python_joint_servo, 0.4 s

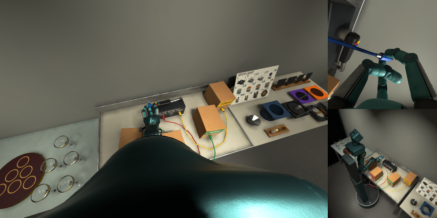R joints -2 -18 133 -6 -74 -1, 478 -4 1108, 99 -2 -15, 15 10 98, 24, tips 0 29 106, 13 8 153, -14 8 153. Torso joints 830. Base. Camera 96 -14 1709, 50 -11 -86, -20 -98 0
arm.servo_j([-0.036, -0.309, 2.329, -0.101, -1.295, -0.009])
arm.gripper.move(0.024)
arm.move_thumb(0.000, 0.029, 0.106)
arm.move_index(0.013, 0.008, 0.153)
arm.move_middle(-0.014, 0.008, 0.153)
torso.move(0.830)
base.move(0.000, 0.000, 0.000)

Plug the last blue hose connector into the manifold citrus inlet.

arm.servo_j([-0.120, -0.286, 2.303, -0.354, -1.391, 0.338])
arm.gripper.move(0.010)
arm.move_thumb(0.000, 0.030, 0.106)
arm.move_index(-0.001, -0.001, 0.145)
arm.move_middle(0.000, -0.001, 0.145)
